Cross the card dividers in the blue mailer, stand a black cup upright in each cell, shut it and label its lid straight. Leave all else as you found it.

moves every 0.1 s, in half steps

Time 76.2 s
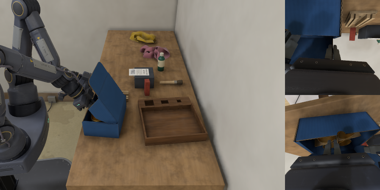C536 R457674457556582511498487599008e390576401 L463664485594533493510494599004e376577515

R516498516498464500500
R518498515500470500500
R526500514505490503500
R537500515507508505500
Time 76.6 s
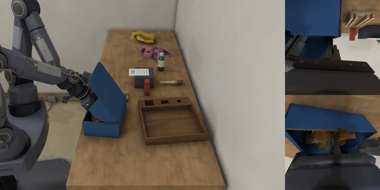C536 R462674460552582522480487597008e394577399 L462664485594533493510494599004e376577515

R532498509505516503500
R521498505503514504500
R511498504502508502500
R507498503502504500500
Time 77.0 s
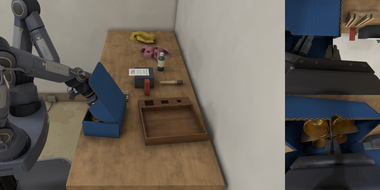C536 R468675462552583520489484598008e398578402 L462664485594533493510494599004e376577515

hold
hold
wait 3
R498506498
R498514498
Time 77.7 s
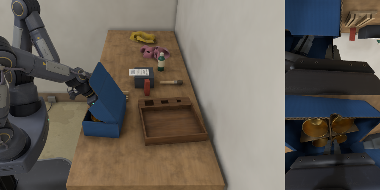C536 R468675462552583520490483598008e398578403 L462664485594533493510494599004e376577515

R498514498
R498510498
R497506496
R499502496
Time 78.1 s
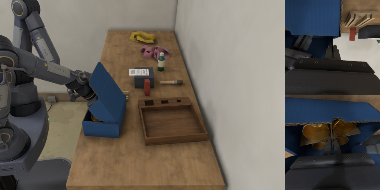C536 R468678462552583520490483598008e399579404 L462664485594533493510494599004e376577515

R499500494
R499500494
hold
hold
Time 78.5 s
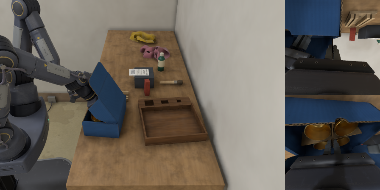C536 R468678461552583520490483598008e399579404 L462664485594534493510494599004e376577515

hold
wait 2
R498498498
R499498496
hold
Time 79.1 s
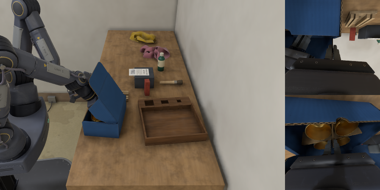C536 R468678461552583520490483598008e398579403 L462664485594534493510494599004e376577515

hold
R498500500
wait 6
R498498502
R498498500
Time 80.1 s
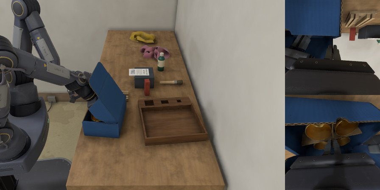C536 R468678461552583520490483598008e399579404 L462664485594534493510494599004e376577515

hold
R499500496
hold
hold
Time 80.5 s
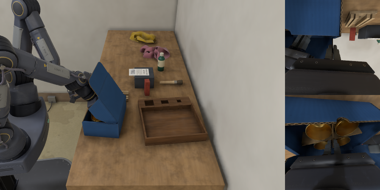C536 R468678460552583520490483598008e398579403 L462664485594534493510494599004e376577515

hold
hold
R498498502
hold
R498500500
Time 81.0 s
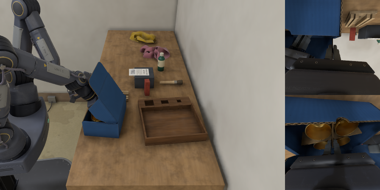C536 R468678461552583520490483598008e398579403 L462664485594534493510494599004e376577515

R497500496
hold
R500498498
hold
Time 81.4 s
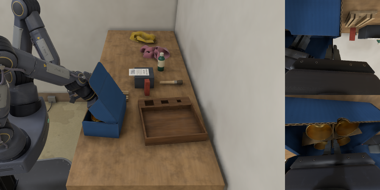C536 R468678460552583520490483598008e398579403 L462664485594534493510494599004e376577515

hold
hold
R498498500 L500498498502500500490
R498498502
R498496502
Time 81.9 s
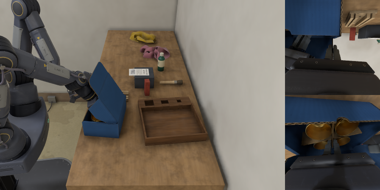C536 R468677460552583520490483598008e398579403 L463663485594534493510494599004e376577515

R496494503 L498500500500500500500
R494486501
R492478499
R483468494
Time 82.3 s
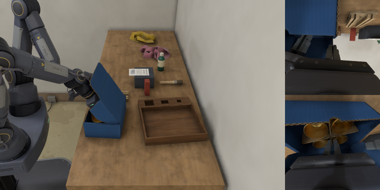C536 R467674460552583520490483598008e397578402 L462663485594534492510495599002e376577515

R470458490
R458440486
R449428483500500500503
R444422480
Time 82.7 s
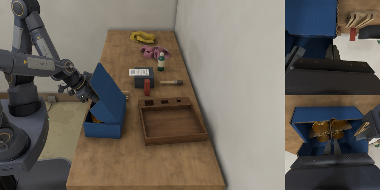C536 R458661457552583520490483598008e386576392 L462663485594534492510495599002e376577515

R446422480498498500504
R455426480494490503500
R465434479488480504500
R475442479484472502500
